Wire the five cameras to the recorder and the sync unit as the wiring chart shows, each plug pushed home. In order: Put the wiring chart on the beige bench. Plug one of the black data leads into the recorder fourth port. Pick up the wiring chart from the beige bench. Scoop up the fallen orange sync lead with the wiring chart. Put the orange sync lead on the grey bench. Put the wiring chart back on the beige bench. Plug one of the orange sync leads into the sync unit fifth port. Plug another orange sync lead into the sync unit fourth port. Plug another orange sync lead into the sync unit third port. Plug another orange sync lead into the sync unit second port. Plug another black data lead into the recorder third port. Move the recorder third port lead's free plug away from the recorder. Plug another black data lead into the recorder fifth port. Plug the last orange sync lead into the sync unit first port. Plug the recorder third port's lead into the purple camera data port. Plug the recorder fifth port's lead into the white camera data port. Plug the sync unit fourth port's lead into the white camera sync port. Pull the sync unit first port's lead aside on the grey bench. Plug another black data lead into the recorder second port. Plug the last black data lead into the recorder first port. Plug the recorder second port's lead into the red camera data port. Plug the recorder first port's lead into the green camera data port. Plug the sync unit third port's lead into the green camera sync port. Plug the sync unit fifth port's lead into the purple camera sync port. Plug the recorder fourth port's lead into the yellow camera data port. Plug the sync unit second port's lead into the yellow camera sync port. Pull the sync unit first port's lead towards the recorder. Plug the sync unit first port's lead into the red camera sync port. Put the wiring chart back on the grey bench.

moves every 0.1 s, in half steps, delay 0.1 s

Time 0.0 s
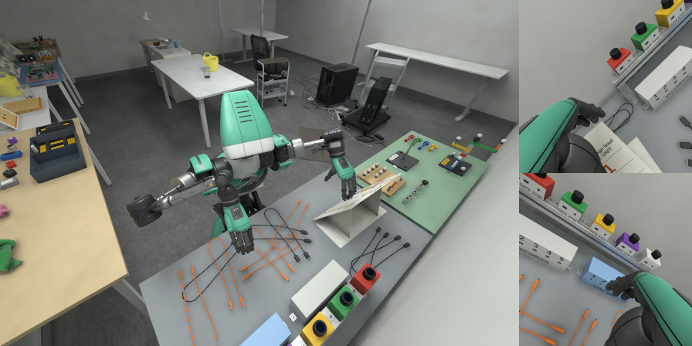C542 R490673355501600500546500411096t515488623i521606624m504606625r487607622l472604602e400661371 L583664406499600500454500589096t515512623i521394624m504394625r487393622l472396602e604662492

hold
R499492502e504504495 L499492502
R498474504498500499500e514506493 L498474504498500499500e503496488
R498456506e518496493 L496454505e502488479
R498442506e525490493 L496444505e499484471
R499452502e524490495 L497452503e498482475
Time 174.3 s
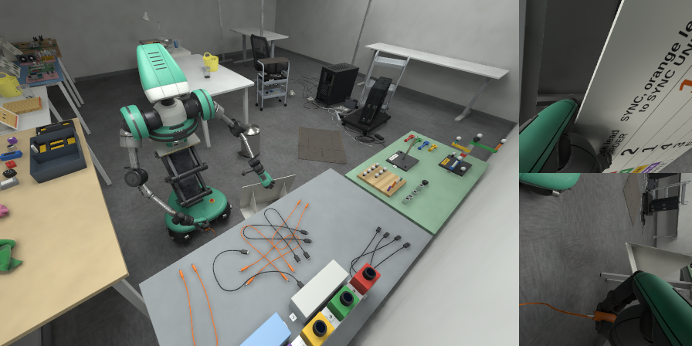C542 R422812445550577460550512586000t515542623i524549625m505549623r490543556l478541551e330719474 L524772512538585536462479590000t506464623i521453624m503451623r488452622l473452608e467710594

R496462492501500498500 L501470508498496499500
R491428486501500496500 L502446517498494499500
R486408482 L504430521500492500500
R486410485501502496500t501510497 L500434520499492502500
R489408484501502496500i498494498 L503434520499492502500
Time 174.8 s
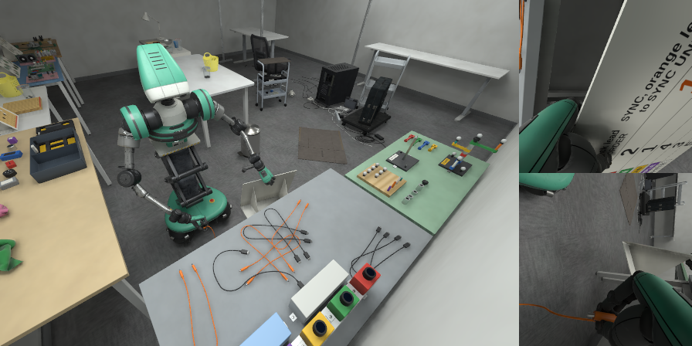C542 R420801443552576460550511586000t515542623i524549625m505549623r490543556l478541551e322716469 L524764515538585537459480589000t506464623i521453624m503451623r488452622l473452608e468707598

R489410484501502496500 L504436521500492500500
R488410483501500496500i498493498 L504434521500492500500
R488410483501500496500 L503434520500492500500
R489408482499500494500m500496499 L503432520500492500500
R488410483t502510496i498497498 L503434520502492501500
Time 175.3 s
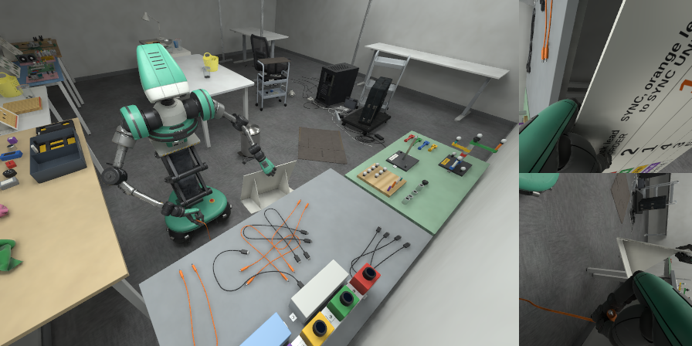C542 R417779439554574460552509585000t514542624i524547625m505550623r490543556l478541551e309706462 L525749520535585538453480586000t506464623i521453624m503451623r488452622l473452608e471702603

R488410483501500496500i498494498 L504434521500492500500
R489410482501502496500t502511496m500496498 L504434521500492500500r501504498l500503499
R489410484501502496500 L503434520500492500500
R489410484501500496500m500496498 L506434519500492500500
R489410482501500496500 L509432514
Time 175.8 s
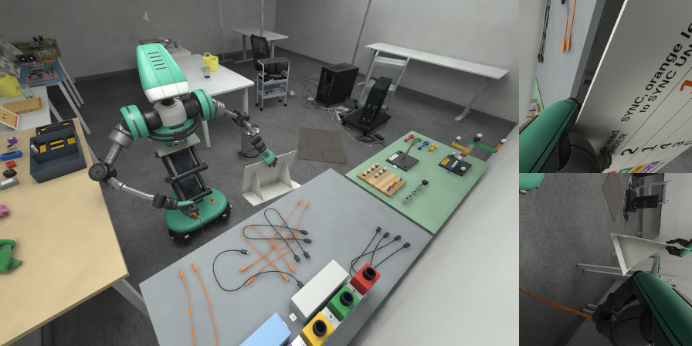C542 R415757435556572459553507585000t514543623i524547625m506550624r490543556l478541551e301696458 L525733525532585541448480583000t506464623i521453624m503451623r488452622l473452609e474696606

R488410483499500494500 L514430508498498499500
R488402486498502493500 L516428505497498498500
R490396490496500492500 L519426504
R490392490494500491500 L519426504498498496500
R490390490496500489500 L519428504498498496500
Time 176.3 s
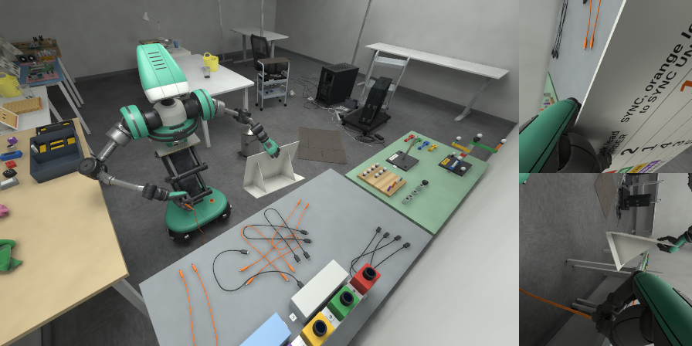C542 R412733431559569458553506584000t514543623i524547625m506550624r490543556l478541551e294687456 L529716527532586540445482582000t506464623i521453624m503451623r488451622l473452609e477691606

R489392492496500489500 L518428503497498498500
R489392492496500489500 L518428503497498498500
R490392490494500491500 L518428503497498498500
R490392490494502491500 L516428505497498498500
R490392490494500491500 L518428506497498498500
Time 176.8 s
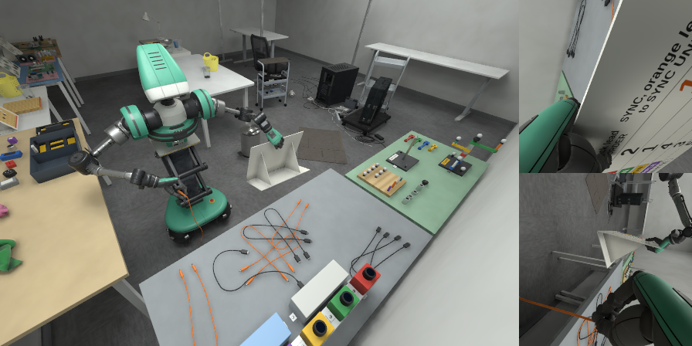C542 R409705429565561455554505584000t514543623i524547625m506550624r490543556l478541551e289677455 L533699528534586538444486581000t506464623i521453624m503451623r488451622l473452609e481686603

R490390493496500489500 L519428504498498496500
R489390492496500489500 L518428503498498496500
R490392490496502489500 L518428503497498498500
R490392490494500491500 L518426503497498498500
R490392490494500491500 L518426503497498498500
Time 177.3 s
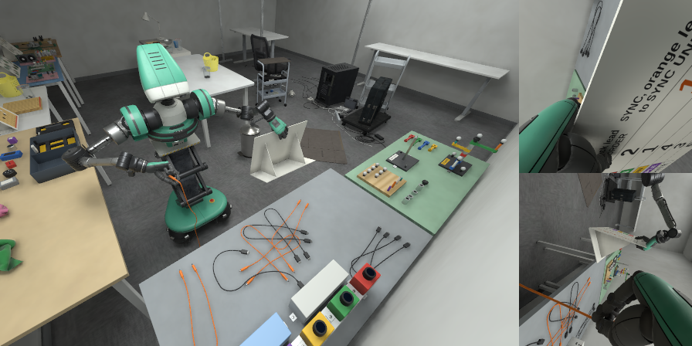C542 R407678426569554452555504583000t514543623i524547625m506550624r490543556l478541551e287670455 L538681529535586537442489581000t506464623i521453624m503451623r488451622l473452609e485681598

R490392490494500491500 L516426505496498495500i498518490r500503498l502503499
R490392493496500489500 L515432504
R490390493496500489500 L510454503
R489390492494502488500 L504480501498500499500
R490392490493502490500e526480482 Li498519489
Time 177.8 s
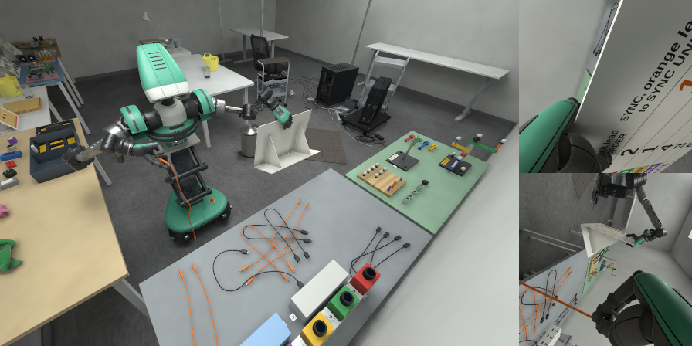C542 R405651424573546450555503583000t514543623i524547625m506550624r490543556l478541551e291667452 L542665530536586536441492580000t506464623i520453624m503451623r488451622l473452609e488675591

R490392490494500491500
R490390493494500491500 L497498500
R489392492496500489500
R489392492494502488500 Li498517490
R489392492494502491500
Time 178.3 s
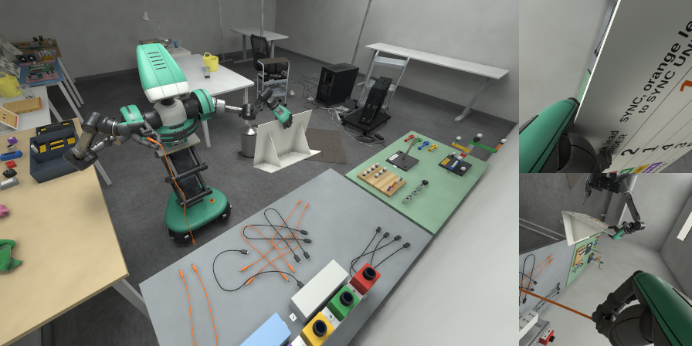C542 R402624422577537448556502583000t514543623i524547625m506550624r490543556l478541551e300662446 L542665530536586535441492580000t506464623i521453624m503451623r488451622l473452609e488675592

R490390493494502491500
R490390493494500491500
R490392490494502488500
R489392492494502488500
R489392492493502490500
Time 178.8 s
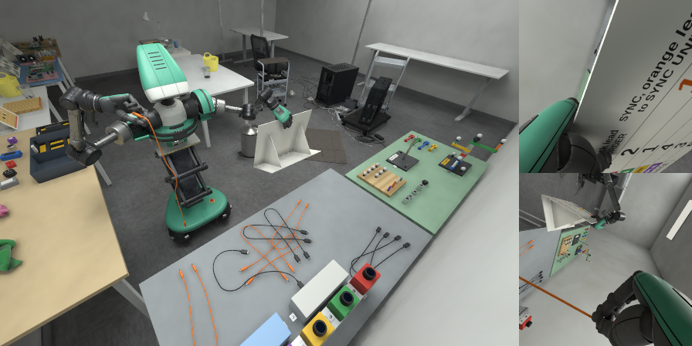C542 R400596419579528446556501583000t514543623i524547625m506550624r490543556l478541551e312650442 L542665530536586535441492580000t506464623i521453624m503451623r488451622l473452609e488675592

R489390494493500490500
R490390493493502490500
R490398493496502489500
R492434497
R496472499
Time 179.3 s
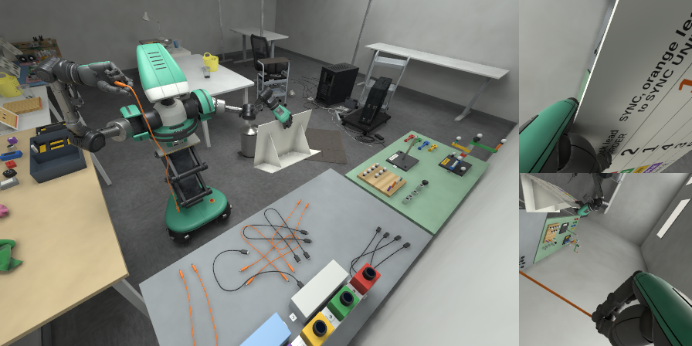C542 R398569417581519444557500582000t514543623i524547625m506550624r490543556l478541551e323633445 L542665530537586535441492580000t506464623i521453624m503451623r488451622l473452609e488675592

hold
hold
R497500500498500499500
hold
hold
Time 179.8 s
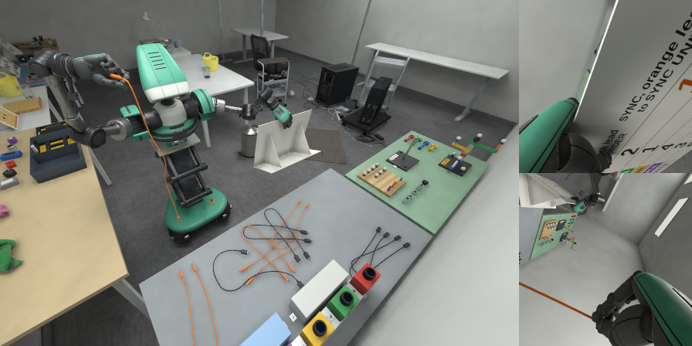C542 R398566417581518444557499582000t514543623i524547625m506550624r490543556l478541551e324630445 L542665530536586535441492580000t506464623i521453624m503451623r488451622l473452609e488675592

hold
hold
L499496502
Lt507469486i498518490m501504498r501503499l501504498
hold
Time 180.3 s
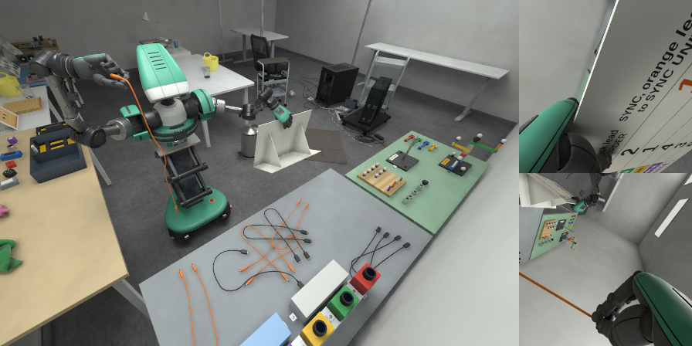C542 R398566417581517444557500582000t514543623i524547625m506550624r490543556l478541551e324630445 L542665530536586535441492580000t506464623i521453624m503451623r488451622l473452609e488675592

hold
hold
hold
hold
hold
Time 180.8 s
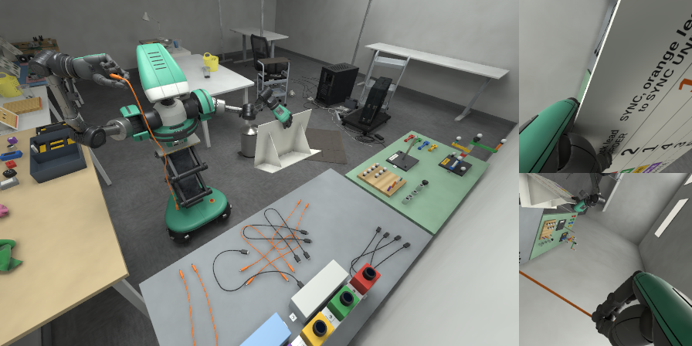C542 R398566417581517444557500582000t514543623i524547625m506550624r490543556l478541551e324630445 L542665530536586535441492580000t507464623i521453624m504451623r488451622l473452609e488675592

Li498517491m501505498
hold
hold
Lt506469486i498518490m500506496r500502499
hold
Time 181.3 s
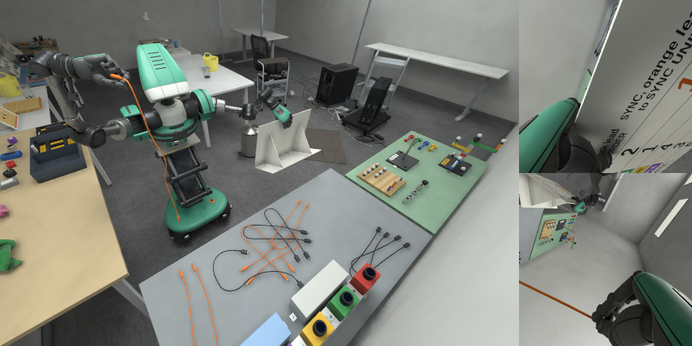C542 R398566417581517444557500582000t514543623i524547625m506550624r490543556l478541551e324630445 L542665530536586535441492580000t507464623i521453624m505452624r488451622l473452609e488675592

hold
hold
hold
Lm500505497r500503499
hold
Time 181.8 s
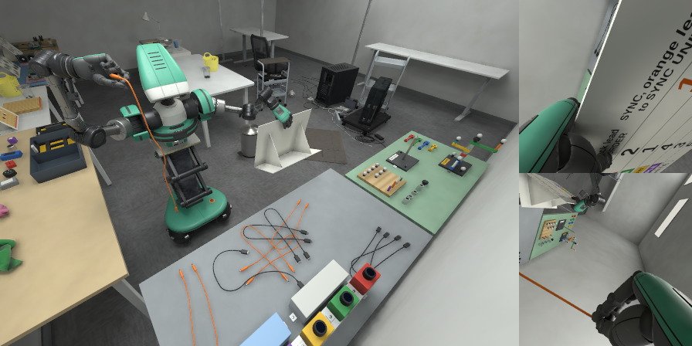C542 R398566417581517444557500582000t514543623i524547625m506550624r490543556l478541551e324630445 L542665530536586535441492580000t507464623i521453624m504452623r488451622l473452609e488675592

hold
Lm501503498r501504499
hold
hold
Lm501505498
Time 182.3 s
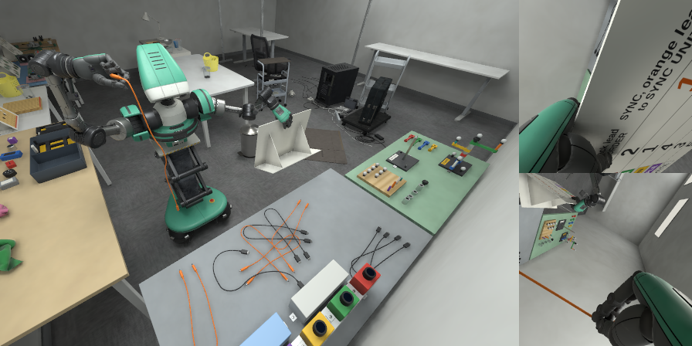C542 R398566417581517444557500582000t514543623i524547625m506550624r490543556l478541551e324630445 L542665530536586535441492580000t507464623i521453624m504451623r488452623l473452609e488675592

hold
hold
Lm500506496l502504498
hold
hold
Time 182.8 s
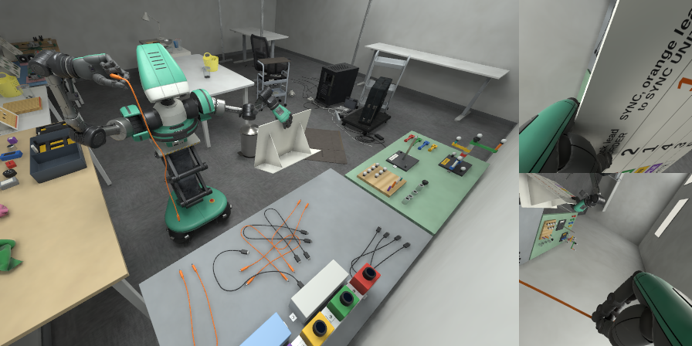C542 R398566417581517444557500582000t514543623i524547625m506550624r490543556l478541551e324630445 L542665530536586535441492580000t507465623i521453624m505452624r488452623l473452609e488675592

Li498517491m500504498r500504498
hold
B501500500
B503500500
Li498518490m501503498r501505498 B504499500
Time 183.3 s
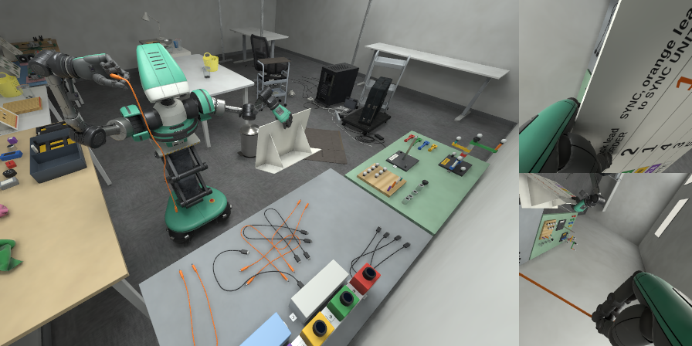C542 R397566417581517444557500582000t514543623i524547625m506550624r490543556l478541551e324630445 L542665530536586535441492580000t507464623i521452624m503452623r487452622l473453608e488675592

B505499500
B506499500
Lm501505497l501503499 B508499500
B509499500
B509499500
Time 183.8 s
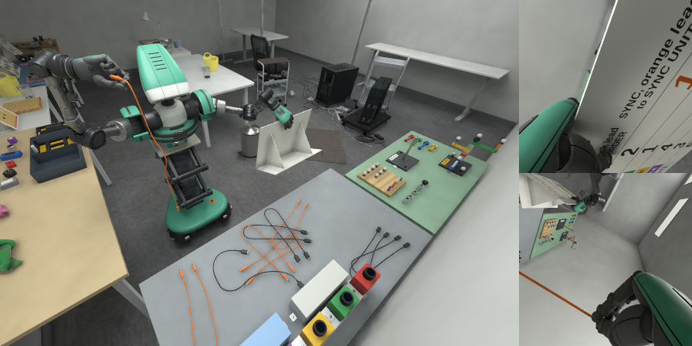C542 R399566415581517444557500582000t514543623i524547625m506550624r490543556l478541551e325630443 L543665528536586535441492580000t507465623i521452624m504451623r487452622l473453608e489675589

B510499500
B510499500
Lt505468486m500506497r502505497 B511499500
R500500500 B511498500
B512498500
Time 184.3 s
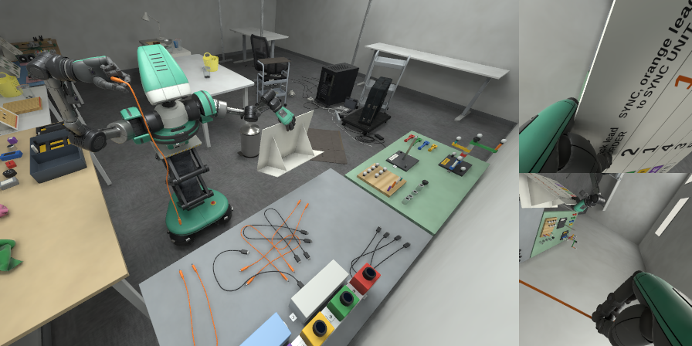C542 R401566410581517444557500582000t514543623i524547625m506550624r490543556l478541551e328630439 L546665524536586535441492580000t507465623i521453624m505452623r487452622l473453609e492675585

B512499500
B511499500
Lt505468485m500505497r501504498 B511498500
B511498500
B511499500
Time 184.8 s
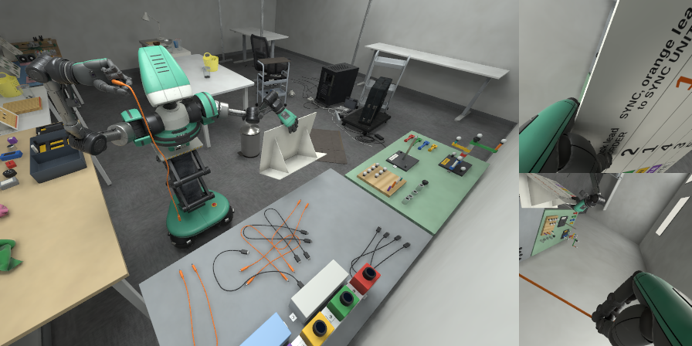C542 R405566405581517444557500582000t514543623i524547625m506550624r490543556l478541551e330630434 L549665519536586535441492580000t506465623i521453624m504452623r488452622l473453609e494675580

Lm500504498 B509499500
B509499500
B508499500
Lm501503498r500504498l502503498 B507499500
B506499500
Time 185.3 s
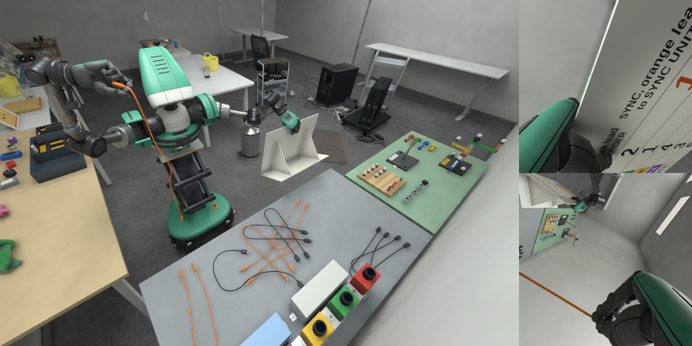C542 R407566401581517444557500582000t514543623i524547625m506550624r490543556l478541551e333630429 L551665515536586535441492580000t506464623i521453624m503452623r488452622l473453609e497675576

B506499500
hold
Lm501504498r501505498 B502500500
hold
B501500500
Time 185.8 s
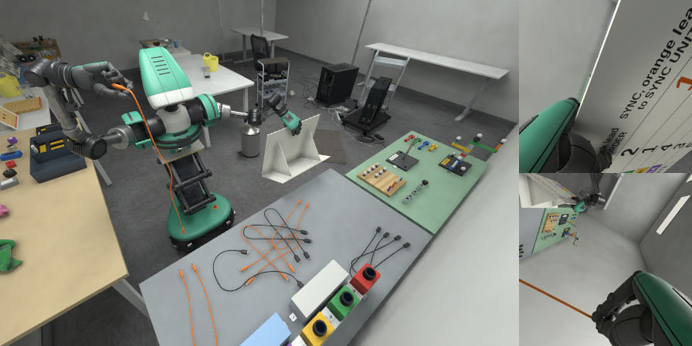C542 R408566399581517444557500582000t514543623i524547625m506550624r490543556l478541551e334630427 L552665512536586535441492580000t506464623i521452624m504451623r487452622l473453608e498675574

Lm500506497 B501500500
B503500500
B504499500
Lm500504497r501506497 B505499500
B506499500
